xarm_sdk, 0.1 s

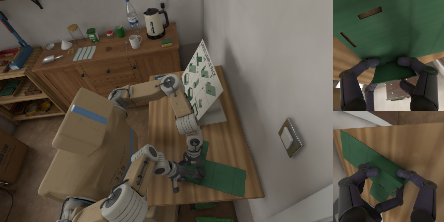R 399 -27 37, 45 7 -89, -88 -15 -46, 38, tips 0 -29 129, 0 26 130. L 403 -6 6, -9 -40 -91, 91 -41 9, 39, tips 0 28 130, 0 -28 130. Base. Camera 473 -294 922, -21 58 -79, 98 14 -16
right.set_servo_cartesian([399.5, -26.8, 36.6, -152.7, -0.2, -80.3])
right.set_gripper_position(256)
right.move_thumb(0.0, -28.7, 128.8)
right.move_index(0.0, 25.9, 129.9)
left.set_servo_cartesian([402.8, -5.7, 5.6, 174.1, 23.5, 63.3])
left.set_gripper_position(266)
left.move_thumb(0.0, 28.0, 129.8)
left.move_index(0.0, -28.1, 130.4)
base.move(0.0, 0.0, 0.0)

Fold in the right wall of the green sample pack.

right.set_servo_cartesian([398.4, -28.9, 29.2, -153.4, -0.4, -80.4])
right.set_gripper_position(124)
right.move_thumb(0.0, -23.1, 128.8)
right.move_index(0.0, 18.5, 128.4)
left.set_servo_cartesian([402.8, -4.3, 0.4, 173.7, 23.7, 65.1])
left.set_gripper_position(353)
left.move_thumb(0.0, 28.2, 129.6)
left.move_index(0.0, -39.8, 136.2)
base.move(0.0, -0.1, 0.0)
